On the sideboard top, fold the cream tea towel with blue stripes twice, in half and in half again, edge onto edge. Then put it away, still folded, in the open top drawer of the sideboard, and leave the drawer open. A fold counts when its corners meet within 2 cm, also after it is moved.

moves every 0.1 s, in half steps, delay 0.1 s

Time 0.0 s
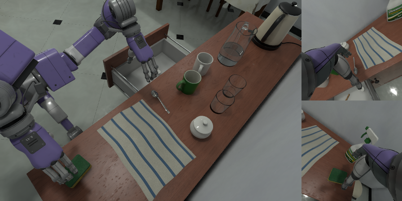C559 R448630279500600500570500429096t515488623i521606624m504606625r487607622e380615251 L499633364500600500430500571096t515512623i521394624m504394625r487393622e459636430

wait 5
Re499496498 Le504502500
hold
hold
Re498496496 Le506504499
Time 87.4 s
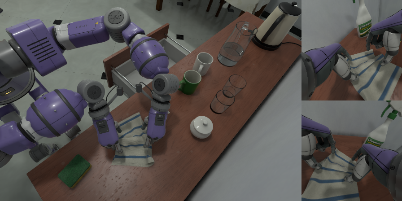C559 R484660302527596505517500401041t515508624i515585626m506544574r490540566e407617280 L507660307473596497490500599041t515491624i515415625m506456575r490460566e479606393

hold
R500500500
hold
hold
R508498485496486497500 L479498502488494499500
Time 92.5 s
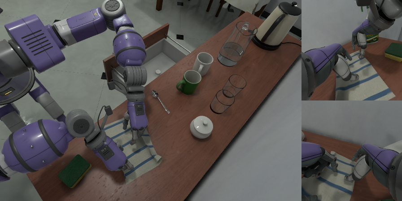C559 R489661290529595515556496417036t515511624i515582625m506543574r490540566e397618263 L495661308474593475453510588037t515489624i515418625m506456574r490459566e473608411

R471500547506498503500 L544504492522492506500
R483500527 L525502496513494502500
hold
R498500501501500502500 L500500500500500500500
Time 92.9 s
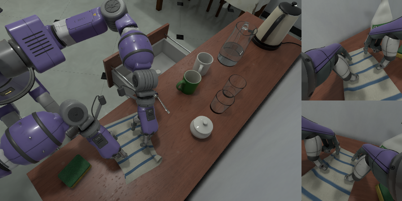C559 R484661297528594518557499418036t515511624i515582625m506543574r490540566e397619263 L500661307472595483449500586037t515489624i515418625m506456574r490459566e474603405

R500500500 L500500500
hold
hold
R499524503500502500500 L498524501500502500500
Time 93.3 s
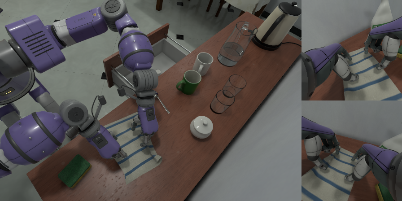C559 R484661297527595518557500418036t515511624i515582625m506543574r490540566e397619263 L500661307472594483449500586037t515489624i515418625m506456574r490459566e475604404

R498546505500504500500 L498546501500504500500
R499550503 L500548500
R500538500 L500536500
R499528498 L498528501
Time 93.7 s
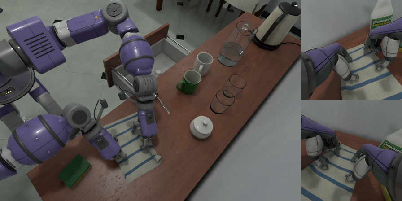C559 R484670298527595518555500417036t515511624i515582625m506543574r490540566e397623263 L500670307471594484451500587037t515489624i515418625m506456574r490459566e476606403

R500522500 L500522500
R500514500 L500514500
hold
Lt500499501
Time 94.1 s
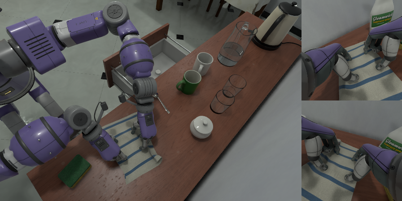C559 R484672298528594518555499417037t515511624i515582625m506543574r490540566e397625263 L500672307471594484451500587037t515489625i515418625m506456574r490459566e476607403

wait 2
Rt500503500i500497500 Lt500497500i500503500
Rt500509500i500492500 Lt500491500i500509501
Rt500512500i500488500 Lt500489500i500512501
Rt500512500i500488500 Lt500489500i500512500
Rt499506499i500493499 Lt500491500i500507500
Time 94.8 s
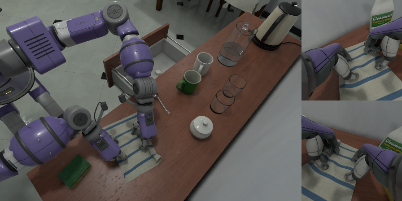C559 R484672297528594518555499417024t516520624i516574626m506543574r490540566e397624263 L500672307472594484451500587025t516481625i515427626m506456574r490459566e476607403

Rt501524493i503476493m500500497r500500498 Lt499496499i500505499
Rt503539485i505461484r500500497 Lt499496500
Rt504541481i506461480m500500497 Lt499492498i500510498
Rt503528486i504474486m500500497r500500497 Lt501476493i503525492m500500497r500500498
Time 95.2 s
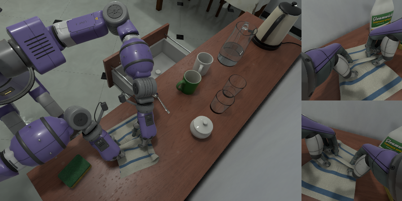C559 R484673297527595518555499417000t518539620i518555621m506544572r490540564e397625263 L500672307471594484451500587020t516478625i516431625m506456574r490459566e476607403

Rt501521491i503479490m500500497r500500497 Lt503461484i506537482r500500497
Rt500515495i502485494m500500497 Lt502468487i505529486m500500497
Rt500509498i501490497m500500497r500500497 Lt501484494i503515494m500500497r500500497
Rt499503501i500495500m500500497 Lt500492498i501508498m500500497r500500497
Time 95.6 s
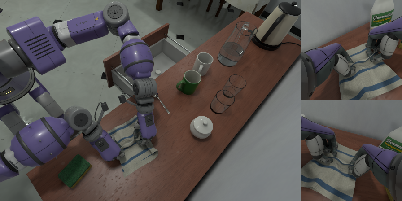C559 R484673297527594518555500417000t517540620i517556622m506544568r490540561e397625263 L500673307471594484451500587000t517462621i518447621m507456571r490459563e476607403

Rt499500501i500498500m500500497r500501497 Lt499496500i500504500m500500497
Rt499499501i500499501m500500497 Lt499498500i500502500m500500497r500499497
Rt499499501i500500501m500501498 Lt499499501i500500501m500500497
Rt499498501i500501501m500501500r500501500 Lt499501501i500499501m500500497r500499497
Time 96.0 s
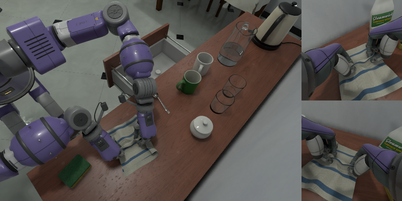C559 R484673297528594518555499417000t516538622i516556623m506544565r490541557e397625263 L500672307471594484451500587000t516463622i517447623m507456567r490459560e476607403

Rt499498501i499502501m500500502r500500502 Lt499502501i500498501
Rm500499504r500500503 Lm499500500r500500501
Rt499498501i499503501m500499504r500499503 Lt499503501i499498501m500500502
Rt499498501m500500504r500499503 Lt499504501m500500503r500501503
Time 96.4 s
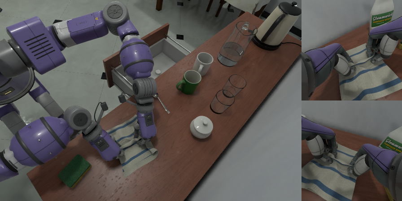C559 R484672298528594518555499417000t516537623i516556624m506544567r490541560e397625263 L500672307471594484451500587000t516463623i517445624m506456566r490458558e476607403

Rm500500503r500499503 Lm500500504r500501503
Rt499497501 Lr500501503
Rm500500502 Li500498501m500500502
R502502499t499493501i499507502m500500502r500500501 L500500500t499507501i499494501m500500502r500500502
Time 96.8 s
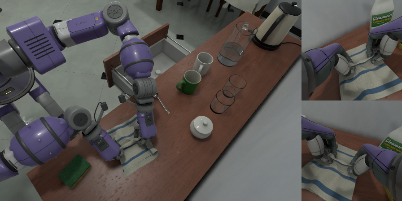C559 R484672298528594518555500417000t516536623i516557624m507544571r490540563e397625263 L500672307471594484451500587000t516464623i516444625m506456570r490459562e476607403

R502500499t499486501i499515502m500500502r500500502 L500498500t499514502i499485502m500500502r500500503
R500498500t499482501i499519501m500500502r500500503 L502496499t499517501i499480500m500500502r500500503
R500496500t499484500i499517500m500500502 L502494499t499515501i499482500m500500502
R500494500t500488500i500513500 L500492500t499511500i499488499m500500502
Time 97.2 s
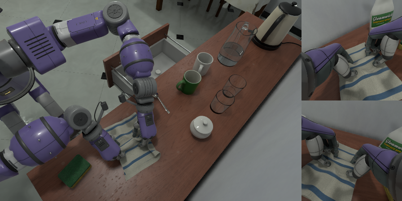C559 R484672298527595518555500417023t515520625i515574625m507544573r490540566e397624263 L500672307471594484451500587025t515480624i515426625m506456572r490459565e476607403

R500490500t500496500i500507500 L500490500t500504500i500496500m500500502
R500482500i500501500 L500482500t501500500i500501500
R502474499t500502500i500498500 L500474500t500499500
R503458496i500497500 L496456502496500497500t500499500
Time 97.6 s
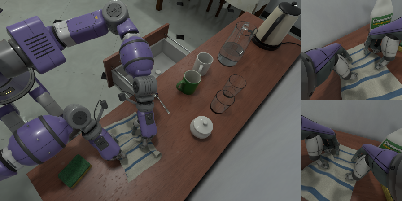C559 R484668297527595518555500417030t515516625i515579625m507544574r490540566e397622263 L500668307471594484451500587030t515484624i515423625m506456574r490459565e475606404

R507446492497502499500 L488446504493498495500e490502528
R520458478491504496500 L474458507484496491500e484516547
R533480469486504494500 L461480512476496486500e479530562
R540494460486504494500 L453492514471496484500e473542569
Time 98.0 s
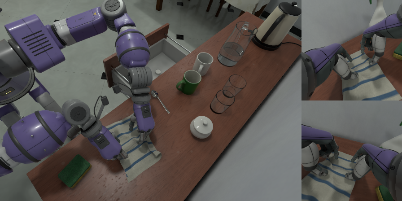C559 R489660292530595510553492416028t515517624i515577625m507544574r490540566e398618265 L494659308480594471449516585029t515484624i515423625m506456574r490459565e472608413

R540496460486504494500 L451494510468496483500
R539500459485506492500 L451498510468496483500
R539504463485504492500 L453504510471496484500
R529524473488504495500 L465522507478496489500
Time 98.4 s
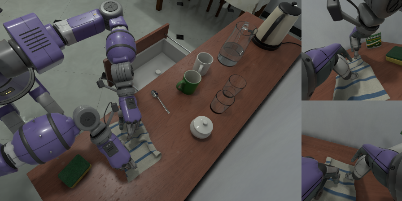C559 R497660284534594501550483415028t515517624i515577625m507544574r490540566e401618269 L486659310491587452450537578029t515484624i515423625m506456574r490459565e466621426

R515540485494502497500 L480538504487498493500
R505546493 L490544503494500497500
R501538497 L497538499
R500528500 L502530499
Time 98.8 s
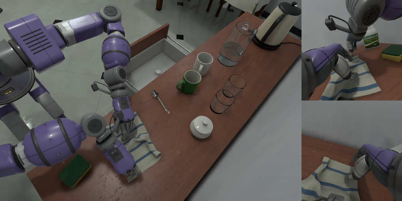C559 R499668282535594498549479416028t515517624i515577625m507544574r490540566e402622270 L483666310494584446450544575029t515484624i515423625m506456574r490459565e465625428

R500520500 L502524499
R500510500 L500512500
hold
hold
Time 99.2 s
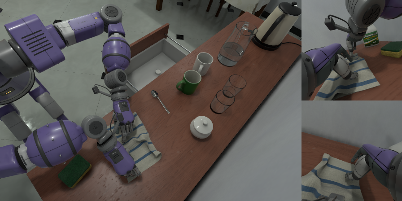C559 R499670282535594498549479415028t515517624i515577625m507544574r490540566e402623270 L483669310494584447450544575027t515481624i515423625m506456574r490459565e465624427

L503504501
R502502499t500499500 Lt500503500
R505502493 L500504504
R509502486 L498504508t499504501
R511502483 L498502508
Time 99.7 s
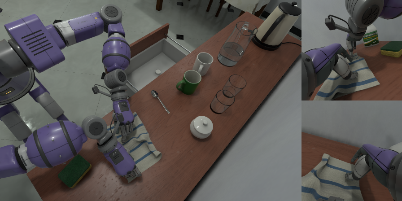C559 R499670281535594498549480415029t516516624i515577625m507544574r490540566e402623270 L483669311494584447450544575026t516480624i515423625m506456574r490459565e465625427

R511502483t499500500 L496502509t499506501
R511502483 L496502509
R511502483 L496502509t498507500
Lt498508500
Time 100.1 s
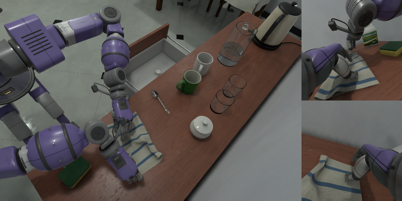C559 R502670277535594498549480415030t516515624i515577625m507544574r490540566e402624271 L482669312494584446450544575026t516480624i515423625m506456574r490459565e463628429

R503504496 Lt498508500
Rt499503500 Lt498508500
Lt498509500
Rt498503500 Lt498509501
Rt498504500
hold
Lt498509500
Re496516497 Lt498510500
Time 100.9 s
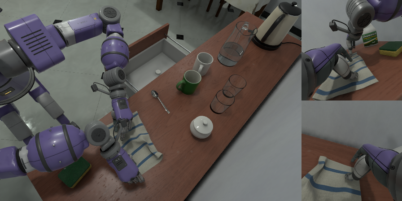C559 R502670277535594498549480415030t515515625i515577625m507544574r490540566e402624271 L482669312494584446450544575027t515482625i515423625m506456574r490459565e463628430

Rt498504499e499528498
R501502497t498504499e497530499
R501492497e500510500 L501494502t498510500
R504480498e497488499 L504484503
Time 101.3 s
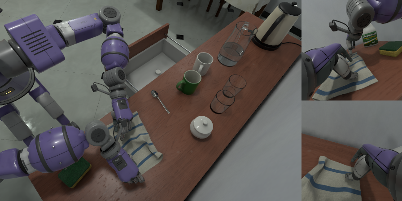C559 R502670277535594498549480415027t514518624i515577625m507544574r490540566e402628270 L482669312494584446450544575029t515483624i515423625m506456574r490459565e463628430

R510474510t501499500 L514478509
R522474524 L526474515t500499500
R532486535t502498501 L540484524t501493500
R537498539 L546498525
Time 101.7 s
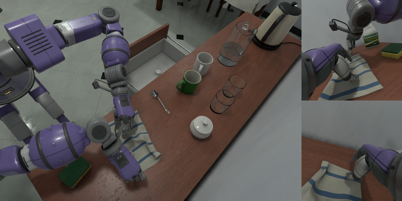C559 R505666280535594498549480415027t514518624i515577625m507544574r490540566e405625276 L485664314494584447450544575036t514490624i515423625m506456574r490459565e461630432

R531512531 L538514520t501494500
R519520519 L523522513
R509522509 L511522508
R504518503 L504518503
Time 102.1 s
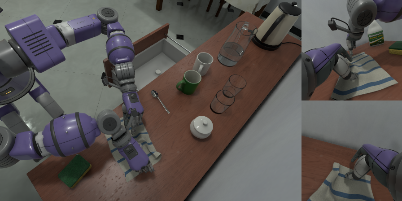C559 R510668285535594498549480415028t515517625i515577625m507544574r490540566e409627284 L492667318494584447450544575029t515484625i515423625m506456574r490459565e460631433

R500512500 L500512500
R499508498 L500508500
R501504497 L498506501
R503502494
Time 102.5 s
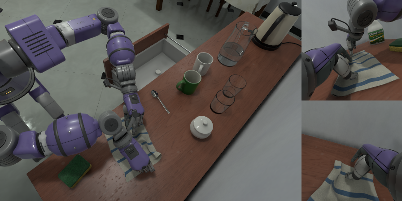C559 R511670286535594498549479416028t516517625i515577625m507544574r490540566e409628285 L492669318494584447450544575027t515482624i515423625m506456574r490459565e460631433

R508502489 L497504504t500502500
R509502486t499499499 L497504504t500503500
R508502489 L496504505
R507502487 L496502505t499505500
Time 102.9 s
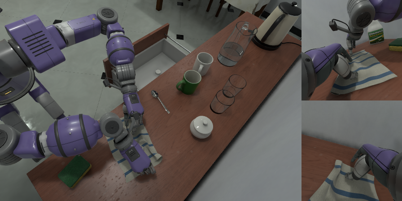C559 R512671283535594498549480415029t515516624i515577625m507544574r490540566e409628286 L492669319494584447450544575025t515480624i515423625m506456574r490459565e459632433

R506502490t499501500 L497502504
R505502493 L499502503t499507501
R504502495t499502500 Lt499507501
Rt500504500 Lt499508501
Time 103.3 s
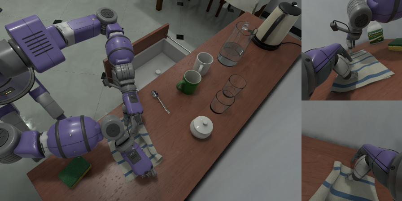C559 R513670282535594498549480415031t515514624i515577625m507544574r490540566e410628287 L491669320494584447450544575026t515480624i515423625m506456574r490459565e458633434

hold
Rt500505500 Lt499509501
hold
Rt500505500 Lt499510500
hold
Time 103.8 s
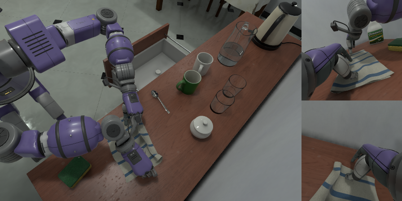C559 R513671282535594498549480415030t515516624i515577625m507544574r490540566e410628287 L491669320494584446450544575026t515481624i515423625m506456574r490459565e458633434

Lt498510500
Lt498510500
Lt498510501
R501494497 L500496500t498511501
R501484497 L500486500
R498466501 L504470498503500501500
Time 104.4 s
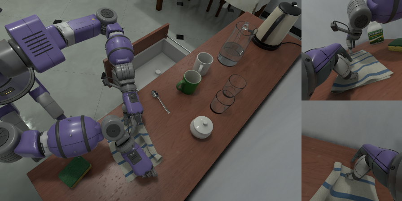C559 R513669281535594498549480415026t515519624i515577625m507544574r490540566e410627287 L491668320494584447450544575034t514488625i515423625m506456574r490459565e458633434

R490454507t500499500 L505456493506500503500
R472460515505498502500t500498500 L509460484513502507500t501494499
R452478524511496503500t500497500 L515476474519502510500t501492499
R436492530514494506500 L521492468524504514500t501492499
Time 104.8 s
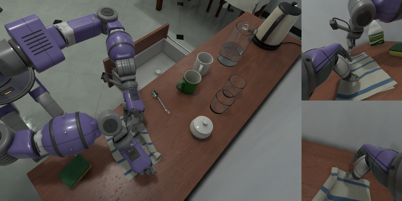C559 R509662284535594500550482415027t515518624i515577625m507544574r490540566e407623279 L493661318490588453449537578035t514489625i515423625m506456574r490459565e463626429

R427498537515494508500 L524498464526504515500
R425500538514494509500 L524500464529502516500
R427500537514494509500e471484454 L524502464529502516500
R432500534514494506500e470484457 L522502465526502515500
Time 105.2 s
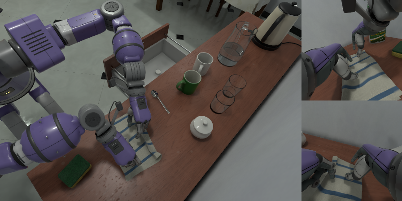C559 R494661292530595511554492416028t515517624i515577625m507544574r490540566e400621267 L497661311479593471448514584029t515484624i515423625m506456574r490459565e472610414

R444500528512496505500 L517500473520502512500
R467502518507496505500 L509500484513502507500
hold
hold
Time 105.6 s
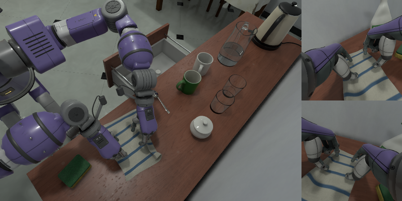C559 R484661297527595518557499418028t515517624i515577625m507544574r490540566e397620263 L500661307471594484449499586029t515484624i515423625m506456574r490459565e475605405

L501500502
hold
hold
R498524508502502499500 L497524504
R496546514502504499500 L495544507498502501500
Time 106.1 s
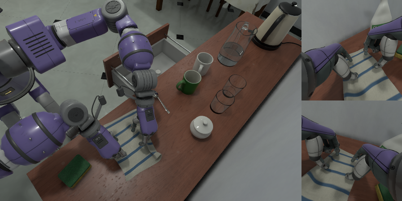C559 R484662297527595518557499418028t515517624i515577625m507544574r490540566e397621263 L500661307472594483449500586029t515484624i515423625m506456574r490459565e475605405

R497550511 L495550507
R499538503 L497538504
R500530500 L498530501500502500500
R500524500 L500522500
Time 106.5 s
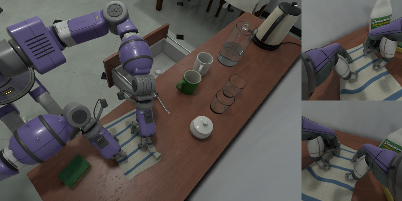C559 R484671299528594518556500417028t515517624i515577625m507544574r490540566e397626263 L499671308471594483450500587029t515484624i515423625m506456574r490459565e476609405

R500514500 L500514500
hold
hold
R500502500 L500500500t500500501
R500496500i499500500 L500492500
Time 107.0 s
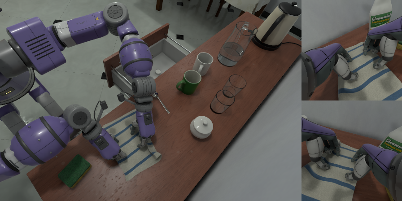C559 R484672299528594518556499417028t515517624i516577625m507544574r490540566e397626263 L499672308471594483451500587029t515483624i515423625m506456574r490459565e476609405

R500494500 Lt500500501
hold
L500498500
hold
